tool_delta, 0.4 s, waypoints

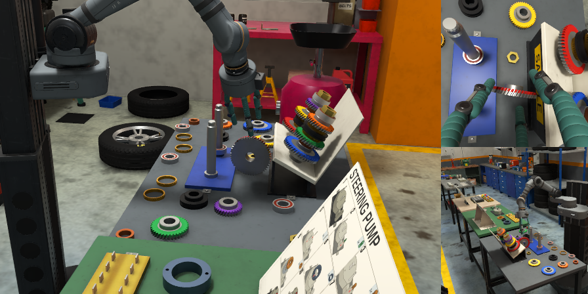R 90 458 1325, 20 89 40, 75 -40 52, 69. Base. Camera 583, 1 38 93, 100 -2 0

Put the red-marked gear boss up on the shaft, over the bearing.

R523524507539475474500 B500500500
